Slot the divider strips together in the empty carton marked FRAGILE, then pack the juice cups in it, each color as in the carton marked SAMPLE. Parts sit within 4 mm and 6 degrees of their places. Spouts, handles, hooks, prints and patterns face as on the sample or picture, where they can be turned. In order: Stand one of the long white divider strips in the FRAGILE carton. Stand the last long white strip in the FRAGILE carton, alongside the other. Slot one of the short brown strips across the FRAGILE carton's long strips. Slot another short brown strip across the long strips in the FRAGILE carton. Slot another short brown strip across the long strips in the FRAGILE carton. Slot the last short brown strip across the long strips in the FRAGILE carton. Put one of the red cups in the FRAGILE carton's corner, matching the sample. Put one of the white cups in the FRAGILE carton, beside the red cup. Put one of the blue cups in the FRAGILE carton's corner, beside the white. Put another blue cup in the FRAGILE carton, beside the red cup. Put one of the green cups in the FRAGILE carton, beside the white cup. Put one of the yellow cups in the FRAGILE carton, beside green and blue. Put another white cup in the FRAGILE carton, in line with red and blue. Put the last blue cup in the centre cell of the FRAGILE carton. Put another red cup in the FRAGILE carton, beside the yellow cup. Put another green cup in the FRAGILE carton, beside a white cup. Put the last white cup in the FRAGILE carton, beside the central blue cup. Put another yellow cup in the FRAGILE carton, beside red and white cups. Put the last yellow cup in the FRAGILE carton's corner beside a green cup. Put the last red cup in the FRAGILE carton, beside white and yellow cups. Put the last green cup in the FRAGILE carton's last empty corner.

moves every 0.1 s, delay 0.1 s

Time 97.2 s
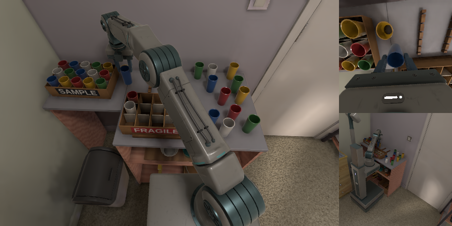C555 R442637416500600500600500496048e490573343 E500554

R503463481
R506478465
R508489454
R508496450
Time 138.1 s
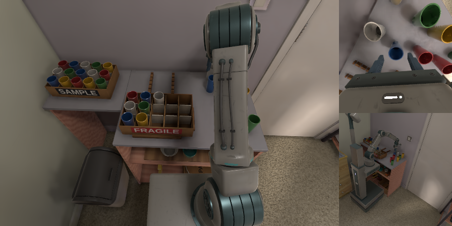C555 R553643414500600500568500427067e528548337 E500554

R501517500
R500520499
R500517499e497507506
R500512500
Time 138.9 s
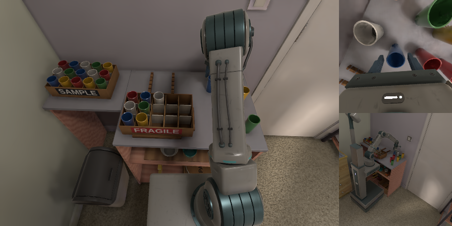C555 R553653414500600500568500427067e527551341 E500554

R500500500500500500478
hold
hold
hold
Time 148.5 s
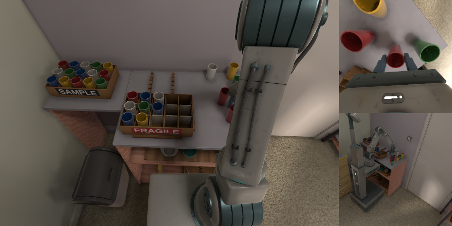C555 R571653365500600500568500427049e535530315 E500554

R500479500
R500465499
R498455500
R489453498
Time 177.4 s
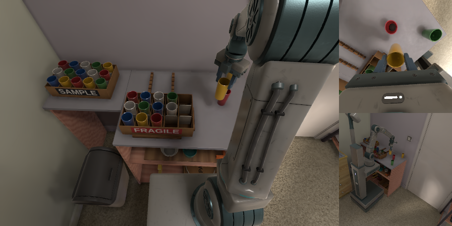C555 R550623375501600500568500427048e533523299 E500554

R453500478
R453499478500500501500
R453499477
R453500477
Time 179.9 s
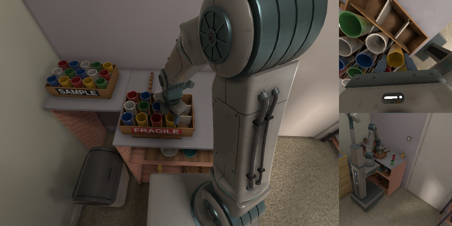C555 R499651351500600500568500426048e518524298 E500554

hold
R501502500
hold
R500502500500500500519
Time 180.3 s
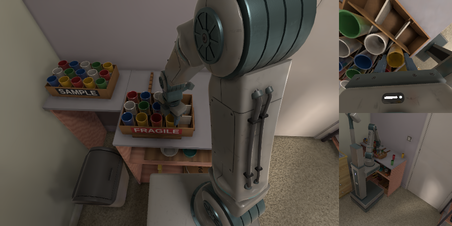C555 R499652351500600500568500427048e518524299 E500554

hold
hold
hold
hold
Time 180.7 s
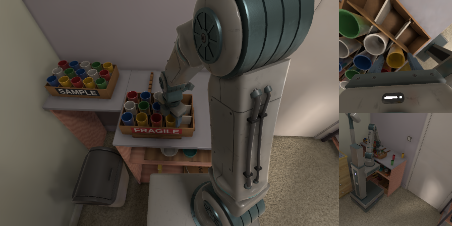C555 R499652351500600500568500427067e517524299 E500554

hold
hold
R501490500
R502480501
R508471507
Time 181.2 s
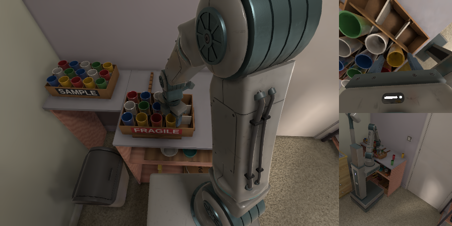C555 R499649351500600500568500427067e518524298 E500554

R515469516
R526478527500499499500
R534490535501499498500
R537498539502499498500
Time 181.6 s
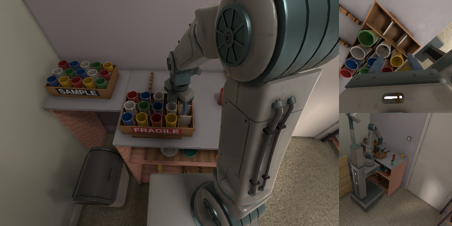C555 R507639360500600501569500427067e523522294 E500554

R538500539502498498500
R539500539502497497500
R538500539502497497500
R537500539503498498500
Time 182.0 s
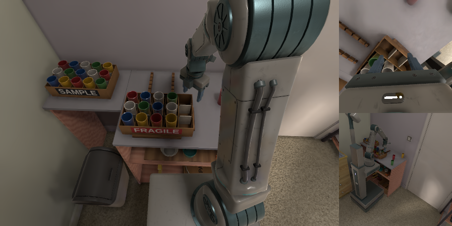C555 R524639376504600503571500430067e524525304 E500554

R538500539503498498500
R538500539503498498500
R538500539503498498500
R538499539503498498500
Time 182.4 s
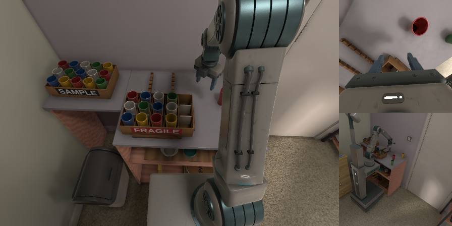C555 R540639393506600507573500432067e527530315 E500554

R537499539502498497500
R537500539502498497500
R537500539503498498500
R538500539503498498500
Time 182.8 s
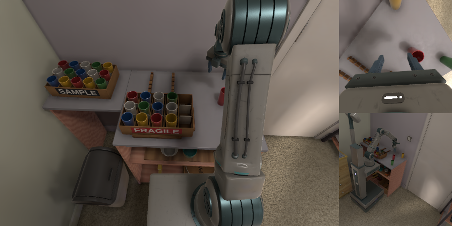C555 R556639410509599510575500434067e533537327 E500554

R538500539503498498500
R538500539503498498500
R538500538503498498500
R536501537503498498500
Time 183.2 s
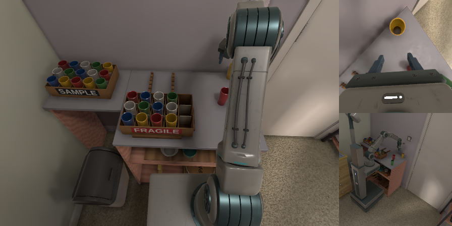C555 R573639427511598514577500437067e540548338 E500554

R532504534
R524507524
R515510514
R506506507
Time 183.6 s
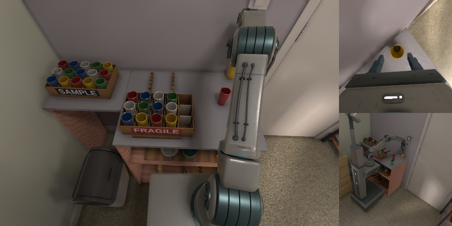C555 R585641439512598516578500438067e549562347 E500554

hold
R500500500
R500500499
R500501500
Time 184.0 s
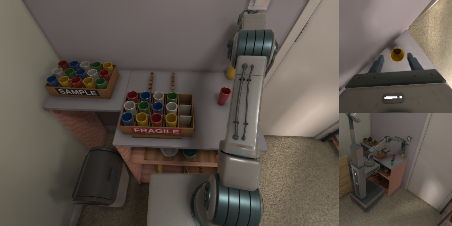C555 R586642440512598516578500438067e550565349 E500554

R502505499
R504510499
R504516499
R502520499
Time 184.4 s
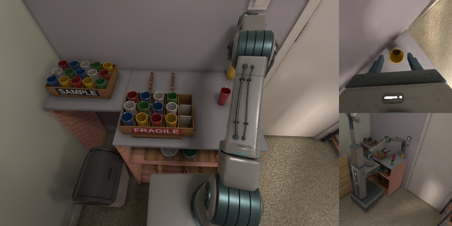C555 R587645440513598516578500438067e550566349 E500554

R501518499
R500512500
R500506500
hold
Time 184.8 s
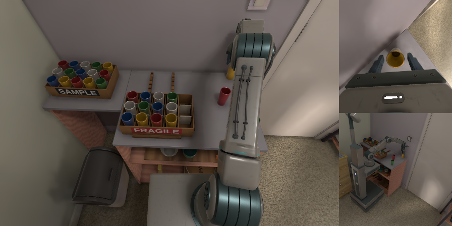C555 R587652440513598516578500438067e551568351 E500554

hold
R500500500500500499500
hold
hold
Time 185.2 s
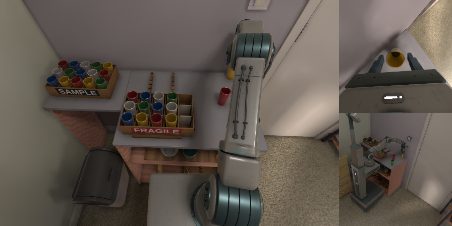C555 R587652440513598516578500438067e551568351 E500554

R500500500500500500479
hold
R500500500
R500500500500500500496
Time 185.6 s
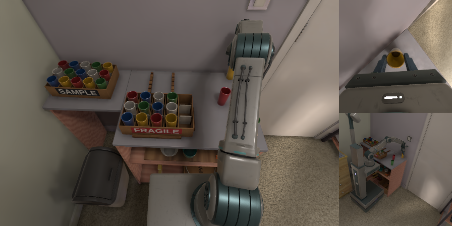C555 R587652440513598516578500438048e550568351 E500554

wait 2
R500490500500500500504
R500478500
R500463499
R499453498
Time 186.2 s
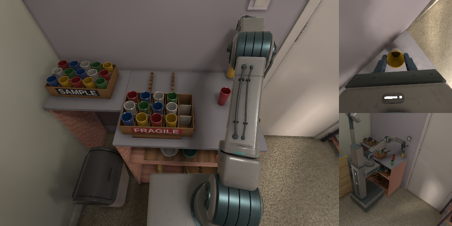C555 R587646440513598516578499438048e550567350 E500554

R491453492
R481459484500501500500
R469475475500503500500
R461491469500505500500
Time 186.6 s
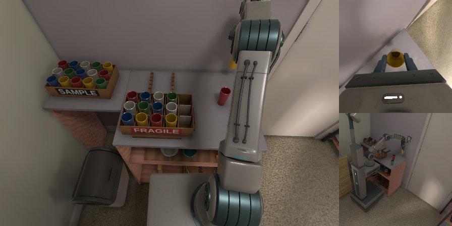C555 R581628435514598516578500437048e547557344 E500554

R458499466500506500500
R457500465500506501500
R457500465499506501500
R458500465499506500500
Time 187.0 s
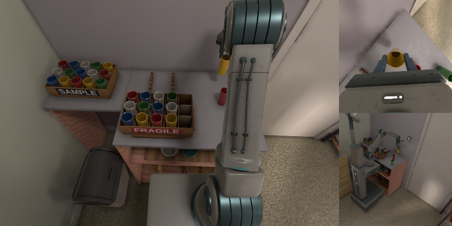C555 R563627420514598516572501430048e536542332 E500554

R458500465499506500500
R458499465500506500500
R458499466500506500500
R457500465499506500500
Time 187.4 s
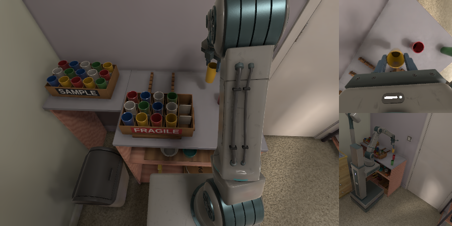C555 R545627405516598514565500424048e526533319 E500554

R457500465499506500500
R458500466500506501500
R460500467500505501500
R463502470499504500500
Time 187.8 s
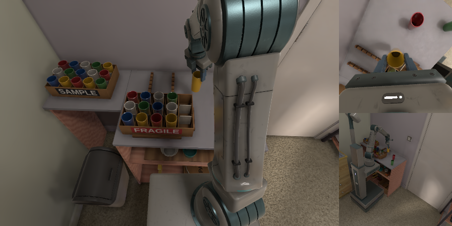C555 R527627391517598513558500419048e520527308 E500554

R472506478
R484509487500501500500
R493507494
hold
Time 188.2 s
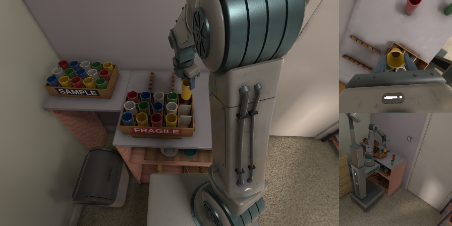C555 R517630382518598512556500417048e517525302 E500554

hold
hold
R501508500
R501517499
R501528500
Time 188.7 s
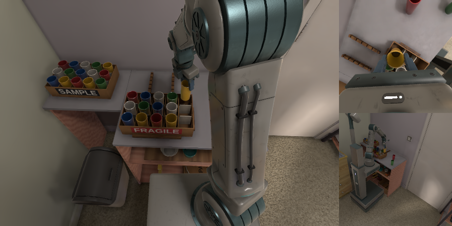C555 R517632382518598512556500417048e517525302 E500554

R501534500
R500533500
R500526500
R500519499
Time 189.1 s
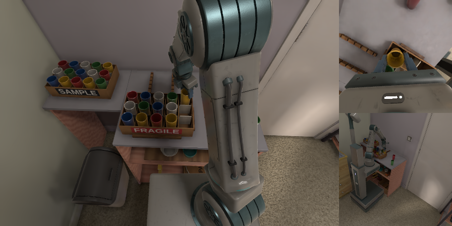C555 R517645382518598512556500417048e513529309 E500554

R500514500
R500507500
hold
hold
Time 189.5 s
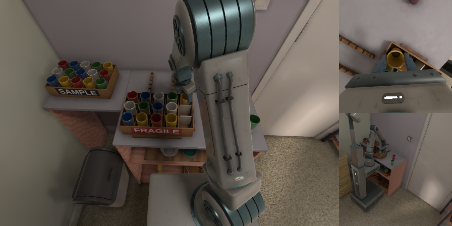C555 R517651382518598512556500417048e512531312 E500554

R500500500500500500519
hold
hold
hold
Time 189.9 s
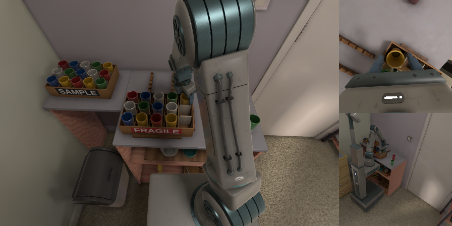C555 R517651382518598512556500417067e512531312 E500554

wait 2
R500491500
R502481500
R510472502
R521471504499500501500
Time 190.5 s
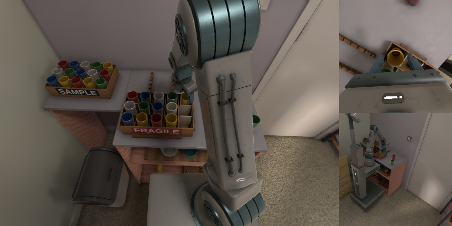C555 R517647382518598512556500417067e513530310 E500554

R534479507498500503500
R544490508497500505500
R549498509496500505500
R550500509496500505500
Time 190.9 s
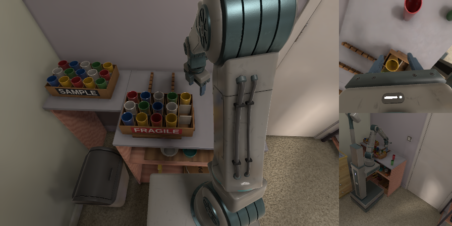C555 R530638385513599510556500417067e521527308 E500554

R549500510496500506500
R548500509496500506500
R546503508496500505500
R541505508497500504500
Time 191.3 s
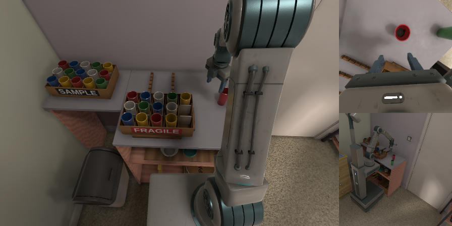C555 R551638388505600503556500417067e531530315 E500554

R530509506498500503500
R518511503
R507507501
hold
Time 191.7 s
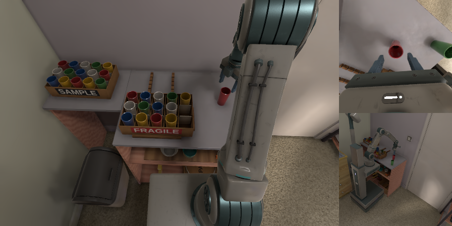C555 R565642391500600500556500417067e538534322 E500554

R500500500
hold
R500501500
R500506500
R500511500
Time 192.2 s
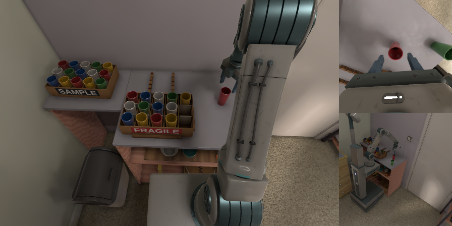C555 R565643391500600500556500417067e539535322 E500554

R500517501
R500519500
R500517500
R500513500
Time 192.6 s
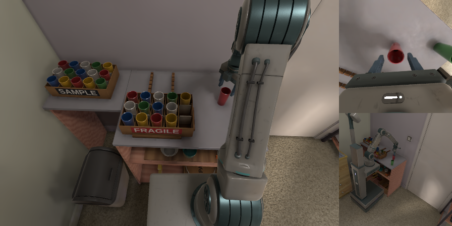C555 R565649391500600500556500417067e539537326 E500554

R500507500
hold
hold
hold
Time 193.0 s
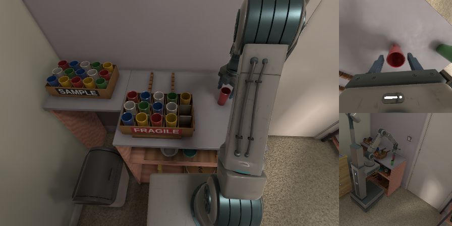C555 R565653391500600500556500417067e539538327 E500554

R500500500500500500479
hold
hold
R500500500500500500494
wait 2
R500490500
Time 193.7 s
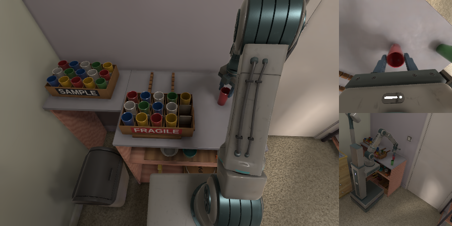C555 R565653391500600500556500417049e539538327 E500554

R500478500
R500464500
R500455499
R499449499
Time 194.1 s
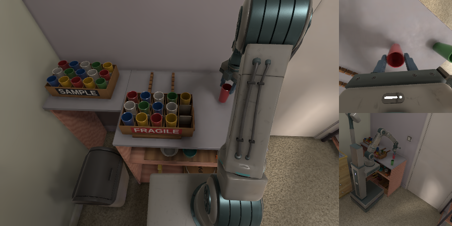C555 R565644391500600500556500417049e539535323 E500554

R494450497500499500500
R480464490500498500500
R464481482500496500500
R454492477500495500500
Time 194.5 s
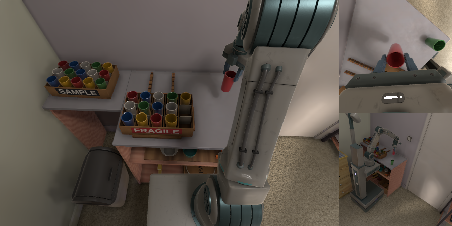C555 R561625389500600500557500418049e536529313 E500554

R453497476499496500500
R453500476499496501500
R453501476500496501500
R452500475500496500500
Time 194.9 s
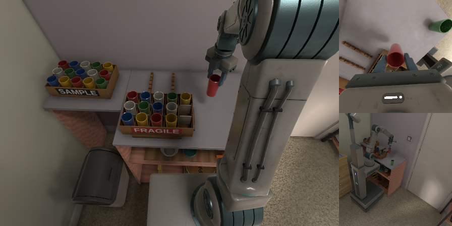C555 R542623379500600500562500422049e531523301 E500554

R453500475500496500500
R456506478500496500500
R463512481500497500500
R477517489
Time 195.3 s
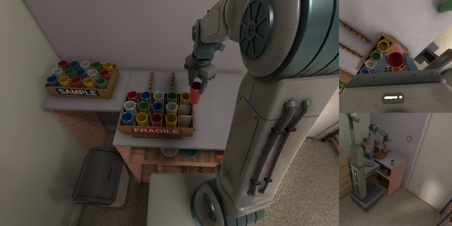C555 R522624369501600501567500426049e529521293 E500554

R491518496
R498512499
hold
hold
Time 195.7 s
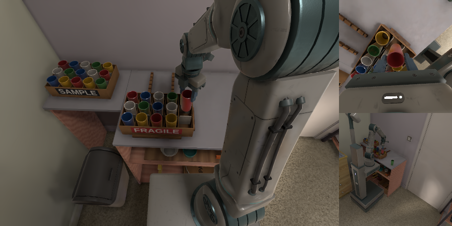C555 R515631366501600500568500426049e527521294 E500554

hold
hold
hold
R501508500
R501518500
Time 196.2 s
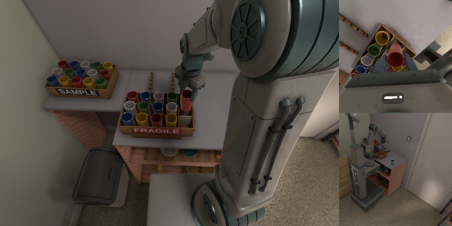C555 R515631366501600500568500426049e527521294 E500554

R500530500
R499536500
R500534500
R501528500
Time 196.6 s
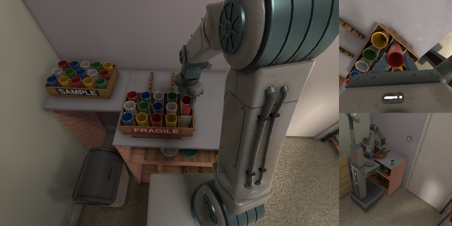C555 R515642366501600500568500426049e525524301 E500554

R500520500
R500514500
R500507500
hold
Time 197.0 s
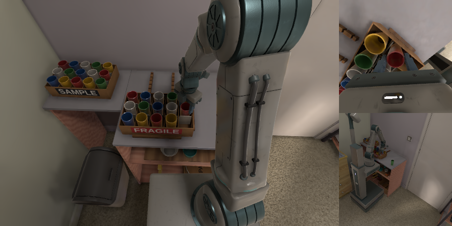C555 R516652366501600500568500426049e523527308 E500554

hold
R500502500499500500518
hold
hold
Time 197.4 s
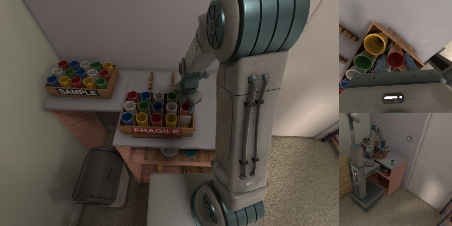C555 R516652366500600500568500426049e523527308 E500554

hold
hold
hold
R500500500
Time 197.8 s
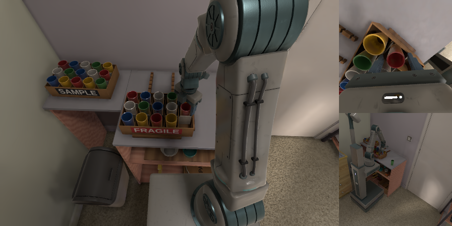C555 R516652366501600500568499426067e523527308 E500554

hold
hold
R500491500
R502480499
R509471497
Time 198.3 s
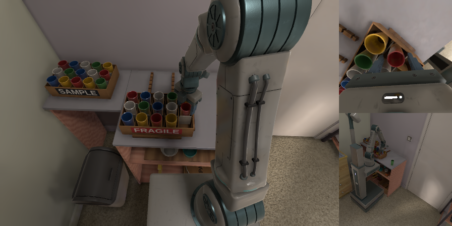C555 R516650366501600500568499426067e523527307 E500554

R520468496
R534477493
R546489490
R551497489500500500500
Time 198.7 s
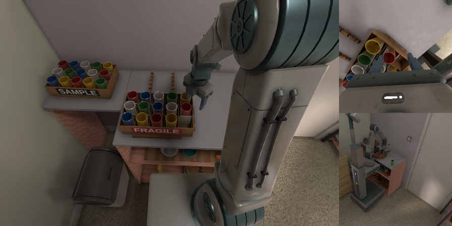C555 R526639364500600500568500426067e528522298 E500554

R551499490
R551501489
R551500490
R551500489
